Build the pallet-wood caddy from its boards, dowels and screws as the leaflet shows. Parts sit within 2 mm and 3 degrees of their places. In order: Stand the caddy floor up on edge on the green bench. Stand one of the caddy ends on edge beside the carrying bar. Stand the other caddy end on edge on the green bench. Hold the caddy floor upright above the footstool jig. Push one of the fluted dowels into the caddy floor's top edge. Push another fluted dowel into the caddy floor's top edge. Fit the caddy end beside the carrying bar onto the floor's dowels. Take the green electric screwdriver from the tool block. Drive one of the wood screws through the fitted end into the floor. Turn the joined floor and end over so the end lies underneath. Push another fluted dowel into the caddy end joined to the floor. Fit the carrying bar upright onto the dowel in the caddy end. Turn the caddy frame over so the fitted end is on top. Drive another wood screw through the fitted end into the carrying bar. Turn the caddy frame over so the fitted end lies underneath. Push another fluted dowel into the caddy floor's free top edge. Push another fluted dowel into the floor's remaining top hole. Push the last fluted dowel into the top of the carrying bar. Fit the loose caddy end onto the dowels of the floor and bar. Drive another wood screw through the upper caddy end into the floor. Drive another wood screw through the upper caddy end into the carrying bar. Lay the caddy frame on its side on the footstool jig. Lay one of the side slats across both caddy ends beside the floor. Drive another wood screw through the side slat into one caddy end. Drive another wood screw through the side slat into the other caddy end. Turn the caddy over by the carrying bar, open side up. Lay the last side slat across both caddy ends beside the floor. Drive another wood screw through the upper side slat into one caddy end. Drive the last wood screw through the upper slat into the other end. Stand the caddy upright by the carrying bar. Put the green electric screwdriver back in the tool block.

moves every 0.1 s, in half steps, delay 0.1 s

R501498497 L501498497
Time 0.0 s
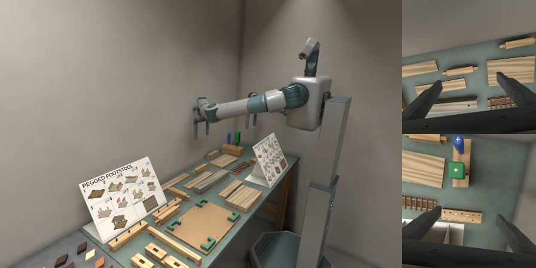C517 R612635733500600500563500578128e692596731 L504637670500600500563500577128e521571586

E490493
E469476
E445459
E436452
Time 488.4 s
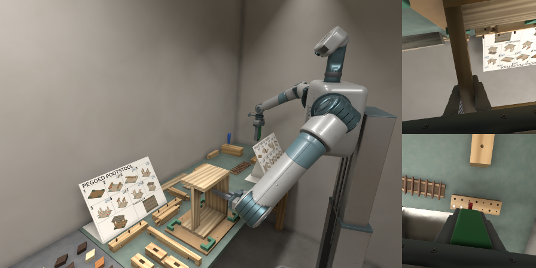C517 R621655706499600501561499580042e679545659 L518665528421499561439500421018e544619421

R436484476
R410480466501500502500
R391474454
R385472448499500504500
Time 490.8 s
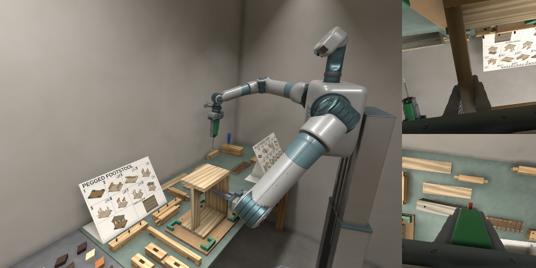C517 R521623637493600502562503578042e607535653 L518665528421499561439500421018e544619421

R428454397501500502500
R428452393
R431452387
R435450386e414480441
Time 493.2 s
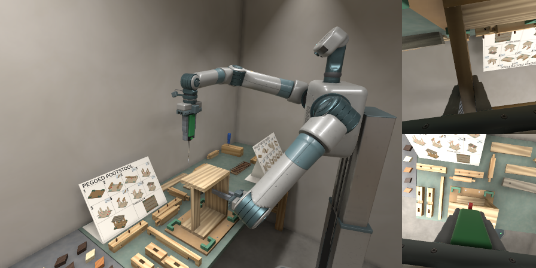C517 R486586508497600501561501579042e547515569 L518665527421499561439500421018e544619421

R527484380499498496500
R528492390
R524510417499498498500
R519526446
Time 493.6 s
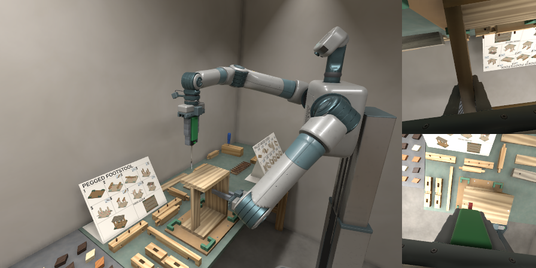C517 R490585488499600501560500580042e546516552 L518665527421499561439500421018e544619421

R511534476
R506530492
R504516501
hold
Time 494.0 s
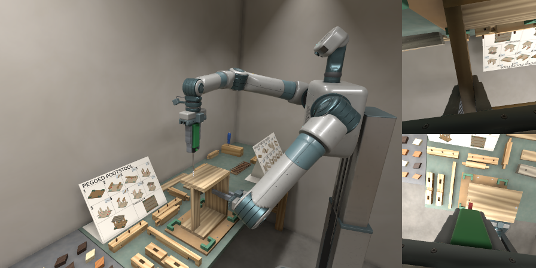C517 R491591485500600500560500580042e545519550 L518665527421499561439500421018e544619421

R505498503
hold
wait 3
R506496505
R506496506
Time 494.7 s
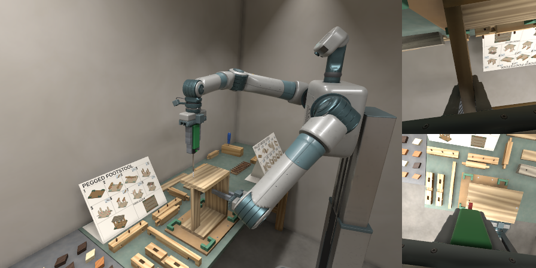C517 R491591485499600500560500580042e545519551 L518665527421499561439500421018e544619421

hold
hold
hold
hold
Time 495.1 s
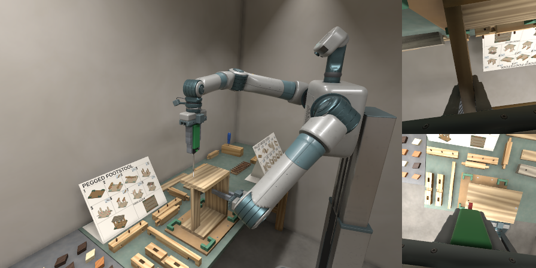C517 R491591485499600500560500580042e545519551 L518665527421499561439500421018e544619421

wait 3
R503502503
R503508503
R503520503
R505526503
R505528503
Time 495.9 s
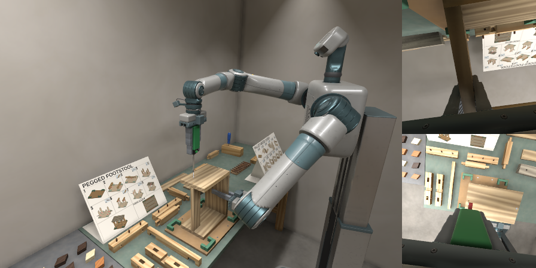C517 R491594485500600500560500580042e545521552 L518665527421499561439500421018e544619421

R505524503
R503520501
R503516501e498512492
R503514501e500506494
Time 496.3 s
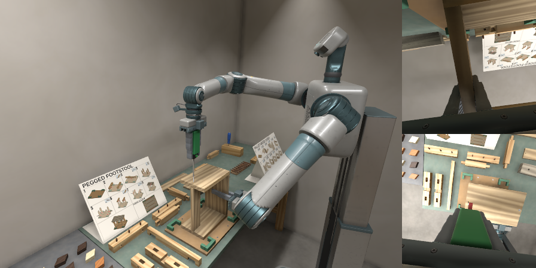C517 R491599486500600500560500580042e545524552 L518665527421499561439500421018e544619421

R505514503
R504514501
R505516503
R503512503
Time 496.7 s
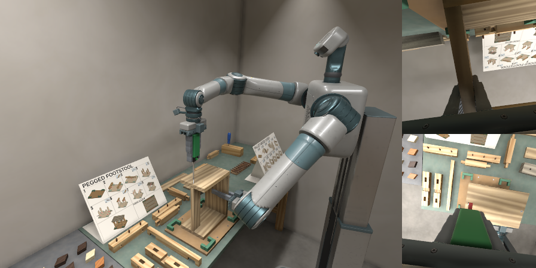C517 R491602485500600500560500580042e544525552 L518665527421499561439500421018e544619421

R503508503
hold
R504498501
hold
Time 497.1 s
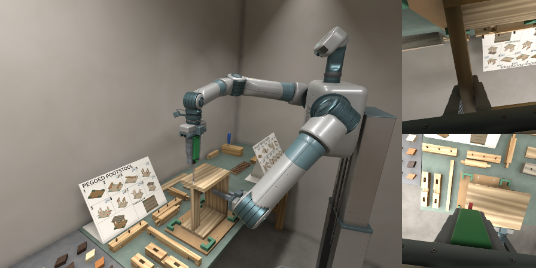C517 R491604486499600500560500580042e544526552 L518665527421499561439500421018e544619421

hold
hold
R504502501
R504508501
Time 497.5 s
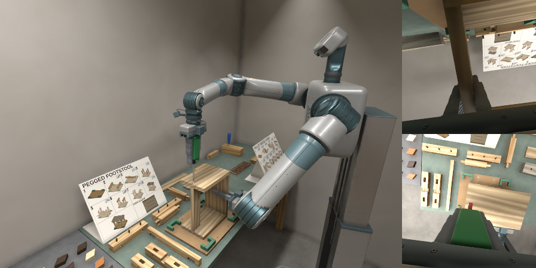C517 R491604486499600500560500580042e544526552 L518665527421499561439500421018e544619421

R504514501
R503516503
R503518503
R503520503
